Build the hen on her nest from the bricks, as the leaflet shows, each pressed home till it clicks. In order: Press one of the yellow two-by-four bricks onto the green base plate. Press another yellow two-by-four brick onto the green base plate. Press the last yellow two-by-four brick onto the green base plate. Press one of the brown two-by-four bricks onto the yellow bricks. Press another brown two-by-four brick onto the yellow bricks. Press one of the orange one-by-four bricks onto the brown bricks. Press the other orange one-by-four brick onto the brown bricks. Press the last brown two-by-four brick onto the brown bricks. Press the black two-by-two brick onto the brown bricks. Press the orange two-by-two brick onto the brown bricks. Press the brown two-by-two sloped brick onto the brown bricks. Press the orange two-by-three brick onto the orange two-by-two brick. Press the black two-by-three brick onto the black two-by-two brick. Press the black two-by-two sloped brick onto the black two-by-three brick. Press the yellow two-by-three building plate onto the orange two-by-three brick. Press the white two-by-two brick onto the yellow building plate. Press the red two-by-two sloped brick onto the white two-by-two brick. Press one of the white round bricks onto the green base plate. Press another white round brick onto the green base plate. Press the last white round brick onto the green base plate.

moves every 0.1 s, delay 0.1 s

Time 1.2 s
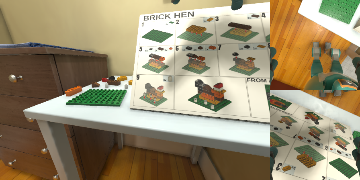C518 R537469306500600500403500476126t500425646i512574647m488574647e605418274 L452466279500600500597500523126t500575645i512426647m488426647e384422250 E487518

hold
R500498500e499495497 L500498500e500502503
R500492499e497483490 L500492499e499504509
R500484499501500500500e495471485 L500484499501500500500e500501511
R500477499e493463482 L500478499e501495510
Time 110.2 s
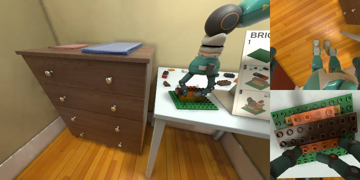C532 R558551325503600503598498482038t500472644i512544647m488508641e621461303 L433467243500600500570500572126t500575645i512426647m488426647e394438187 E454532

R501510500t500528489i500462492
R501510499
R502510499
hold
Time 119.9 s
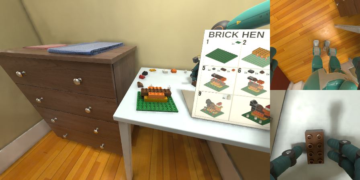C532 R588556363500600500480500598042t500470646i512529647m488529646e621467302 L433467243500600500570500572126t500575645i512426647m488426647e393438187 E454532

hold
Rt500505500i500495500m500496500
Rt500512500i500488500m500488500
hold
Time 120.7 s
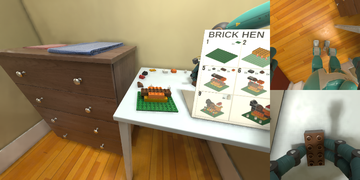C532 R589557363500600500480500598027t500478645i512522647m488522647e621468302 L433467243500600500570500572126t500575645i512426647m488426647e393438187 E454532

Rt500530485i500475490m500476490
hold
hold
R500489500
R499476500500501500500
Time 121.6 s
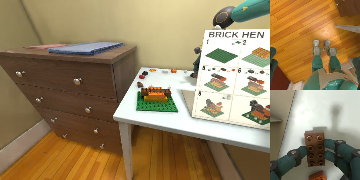C532 R586542363500600500482500598025t500479645i512521646m488522646e622463300 L433467243500600500570500572126t500575645i512426647m488426647e393438187 E454532

R442488502500505500500
R438496501500505500500
R438500494500505500500e459464529
R440500484501505500500e456460524
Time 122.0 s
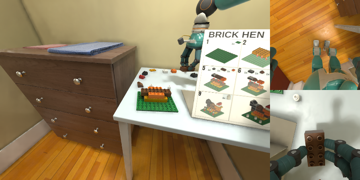C532 R562535363500600501489499599025t500479645i512521646m488522646e612454310 L433467243500600500570500572126t500575645i512426647m488426647e393438187 E454532

R446500472501506501500
R452499462501506501500
R457500456500505501500
R460500454500504501500
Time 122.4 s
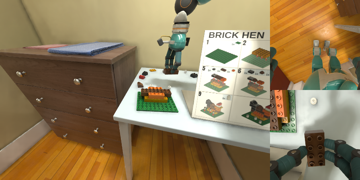C532 R539536351501600502497498600025t500479645i512521646m488522646e596441318 L433467243500600500570500572126t500575645i512426647m488426647e394438187 E454532

R464504456500504501500
R469509461500503500500
R480514474e468491507
R490515488
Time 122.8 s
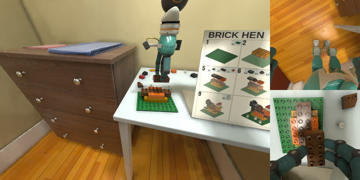C532 R522538331501600503502497600025t500479645i512521646m488522646e577431322 L433467243500600500570500572126t500575645i512426647m488426647e394438187 E454532

R497510496499501501500
hold
hold
R500500501
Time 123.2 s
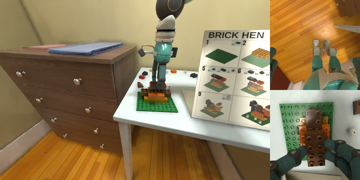C532 R521542329500600502503498600025t500479645i512521646m488522646e575432322 L433467243500600500570500572126t500575645i512426647m488426647e394438187 E454532

hold
R498503500500502500500
R496506500500503500500
R496507500
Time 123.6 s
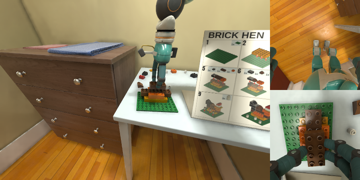C532 R521543329500600502504498600025t500479645i512521646m488522646e574432323 L433467243500600500570500572126t500575645i512426647m488426647e394438187 E454532

R498506500500501500500
R500506501
R501505500
R501503500t500529486i500474489m500475489
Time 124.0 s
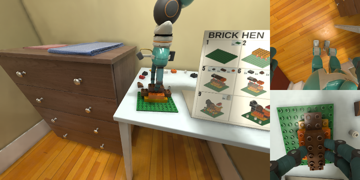C532 R520545329500600502506498600025t500479645i512521646m488522646e570432323 L433467243500600500570500572126t500575645i512426647m488426647e394438187 E454532

hold
hold
R501501499
R501500498
hold
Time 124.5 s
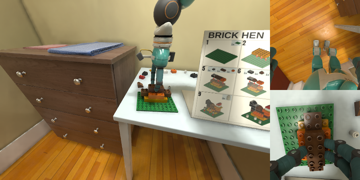C532 R520546329500600502506498600025t500479645i512521646m488522646e570432323 L433467243500600500570500572126t500575645i512426647m488426647e394438187 E454532

R501501500
R501502500
R501503500
R501506499
R501510499
